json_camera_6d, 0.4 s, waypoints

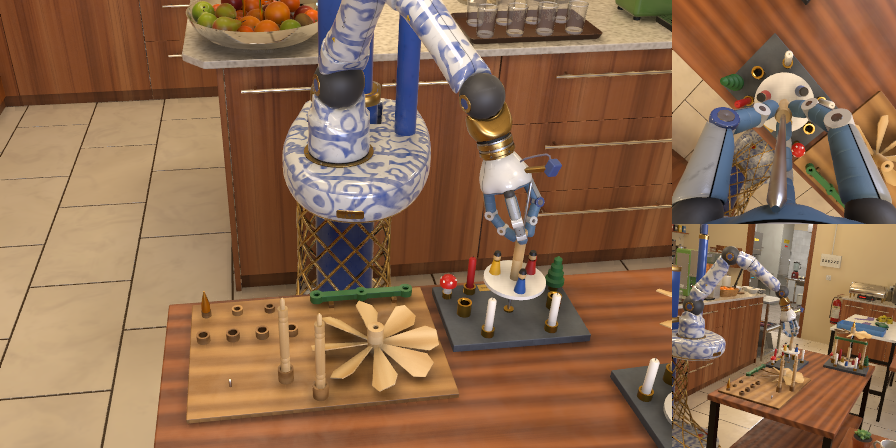R 320 16 1307, 33 90 30, -88 41 -26, 13, tips 0 -15 146, 12 7 146, -12 7 146. Base. Camera 901, 0 -84 -53
{"arm": {"position": [0.320, 0.016, 1.307], "rotation": [0.352, 0.184, -0.918, -0.878, 0.406, -0.255], "gripper": 0.013, "thumb": [0.000, -0.015, 0.146], "index": [0.012, 0.007, 0.146], "middle": [-0.012, 0.007, 0.146]}, "base": [0.000, 0.000, 0.000]}

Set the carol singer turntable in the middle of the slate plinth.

{"arm": {"position": [0.317, 0.021, 1.311], "rotation": [0.397, 0.169, -0.902, -0.849, 0.440, -0.292], "gripper": 0.012, "thumb": [0.000, 0.007, 0.133], "index": [-0.015, -0.011, 0.125], "middle": [0.014, -0.008, 0.126]}, "base": [0.000, 0.000, 0.000]}
